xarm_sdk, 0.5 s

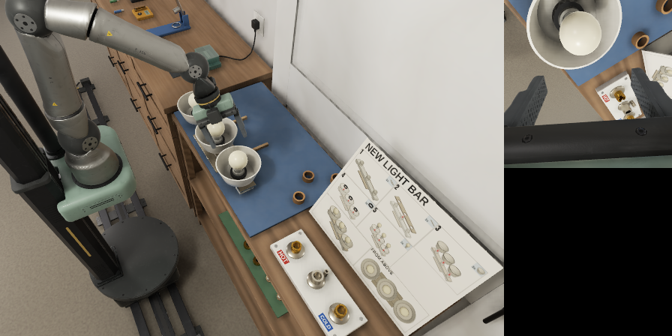R 421 -242 213, 20 -38 -90, 90 -30 32, 86. Base. Camera 147 -887 953, 30 55 -78, 88 -47 1
arm.set_servo_cartesian([420.6, -242.0, 212.7, 160.2, 16.3, 66.0])
arm.set_gripper_position(667)
base.move(0.0, 0.0, 0.0)

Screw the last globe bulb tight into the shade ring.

arm.set_servo_cartesian([411.9, -238.0, 234.2, 160.4, 29.1, 81.7])
arm.set_gripper_position(690)
